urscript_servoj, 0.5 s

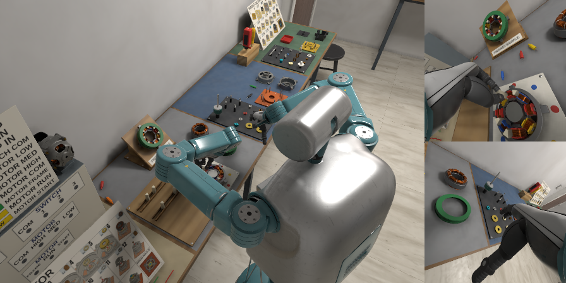R joints 101 47 -99 129 51 -94 106, 466 -199 123, 0 0 -100, 92 -39 0, 96, tips 15 -32 111, 21 125 112, 4 125 112. L joints 99 14 -106 104 62 -102 137, 484 87 73, -1 1 -100, -69 -72 0, 0, tips 16 -36 124, 17 -57 125, 6 -45 62. Torso joints 279. Base. Camera -190 556 1062, 56 -42 -71, -61 -80 0
servoj([1.7575, 0.8228, -1.7325, 2.2562, 0.8885, -1.6321, 1.8557]) # right
rq_move(0) # right
set_thumb([0.015, -0.032, 0.111]) # right
set_index([0.021, 0.125, 0.112]) # right
set_middle([0.004, 0.125, 0.112]) # right
servoj([1.7283, 0.2480, -1.8503, 1.8066, 1.0782, -1.7803, 2.3856]) # left
rq_move(254) # left
set_thumb([0.016, -0.036, 0.124]) # left
set_index([0.017, -0.057, 0.125]) # left
set_middle([0.006, -0.045, 0.062]) # left
set_torso([0.279])
set_base([0.000, 0.000, 0.0000])

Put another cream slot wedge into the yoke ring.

servoj([1.6825, 0.2168, -1.8940, 1.7824, 1.0142, -1.7765, 2.4222]) # left
set_thumb([0.016, -0.037, 0.124]) # left
set_index([0.017, -0.056, 0.125]) # left
